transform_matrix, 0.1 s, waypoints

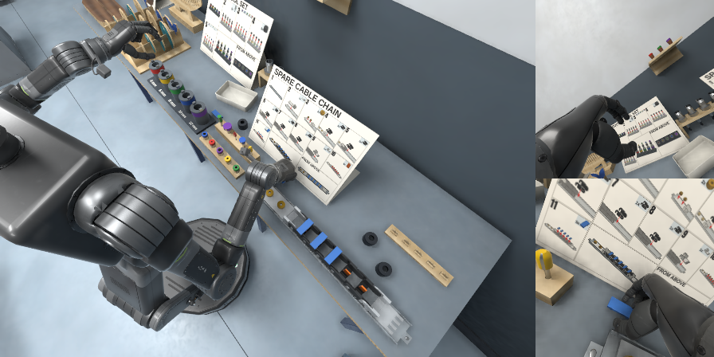R 391 -292 16, 5 11 -99, 93 -36 0, 20, tips 15 22 124, 15 71 126, 7 44 74, -10 41 66, -22 39 59. L 469 200 337, 68 -19 -71, -68 18 -71, 41, tips 15 -19 124, 24 -75 125, 6 -74 125, -10 -40 66, -22 -39 59. Base. Camera 6 -483 817, 39 25 -88, 48 -88 -3
right matrix: 0.355 0.934 0.046 0.391 0.927 -0.358 0.112 -0.292 0.121 0.003 -0.993 0.016; gripper: 0.020; thumb: 0.015 0.022 0.124; index: 0.015 0.071 0.126; middle: 0.007 0.044 0.074; ring: -0.010 0.041 0.066; little: -0.022 0.039 0.059
left matrix: -0.267 -0.682 0.681 0.469 -0.964 0.185 -0.193 0.200 0.006 -0.708 -0.706 0.337; gripper: 0.041; thumb: 0.015 -0.019 0.124; index: 0.024 -0.075 0.125; middle: 0.006 -0.074 0.125; ring: -0.010 -0.040 0.066; little: -0.022 -0.039 0.059
base: 0.000 0.000 0.000

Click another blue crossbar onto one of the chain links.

right matrix: 0.355 0.934 0.047 0.391 0.927 -0.358 0.112 -0.292 0.121 0.004 -0.993 0.016; gripper: 0.018; thumb: 0.015 0.025 0.124; index: 0.015 0.068 0.126; little: -0.021 0.039 0.058
left matrix: -0.267 -0.682 0.681 0.468 -0.964 0.185 -0.193 0.200 0.006 -0.708 -0.707 0.337; thumb: 0.015 -0.018 0.124; index: 0.024 -0.075 0.126; middle: 0.006 -0.075 0.125; ring: -0.010 -0.040 0.065; little: -0.022 -0.039 0.060
base: 0.000 0.001 0.000
